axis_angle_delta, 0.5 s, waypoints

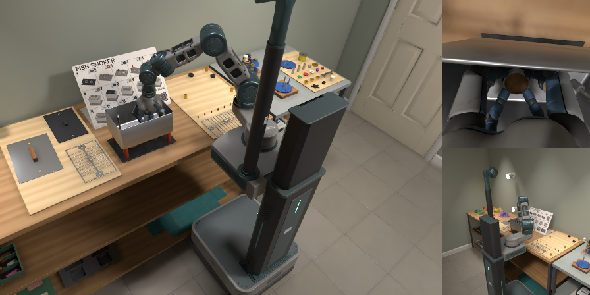R 440 325 102, 7 1 -100, 65 76 5, 48, tips 0 -34 157, 35 0 157, 0 33 157, -32 0 157. Base. Camera -636 827 1063, 55 -48 -68, -59 -80 9

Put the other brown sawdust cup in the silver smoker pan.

position: 0.3 0.0 -0.6; rotation: 0.03 1.00 0.08 3.9; gripper: 3.3; thumb: 0.0 1.0 -0.4; index: -1.9 0.0 -0.7; middle: 0.1 -1.9 -0.8; ring: 1.9 0.1 -0.7
base: 0.0 0.0 0.0
